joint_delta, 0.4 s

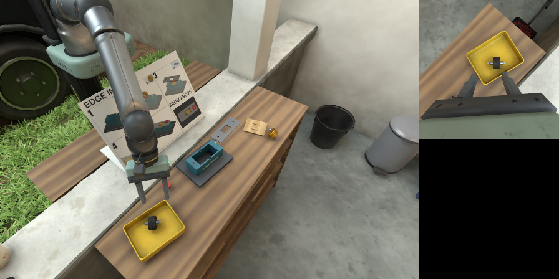R joints 12 70 -17 55 10 34 19, 756 -294 105, 31 -27 -91, -66 -75 -1, 56. Torso joints 566. Base. Camera 1079 -460 732, -40 53 -75, 80 60 0

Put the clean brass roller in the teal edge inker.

R463471559540483469419500
